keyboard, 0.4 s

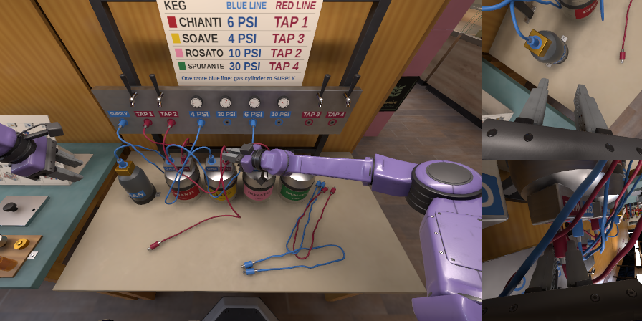R -49 485 467, -82 32 48, -50 1 -86, 17. L -473 409 329, 15 94 31, 36 24 -90, 38. Base. Head 1 48. Camera 738, 0 74 67, 100 0 0

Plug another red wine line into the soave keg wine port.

R> f7 x17
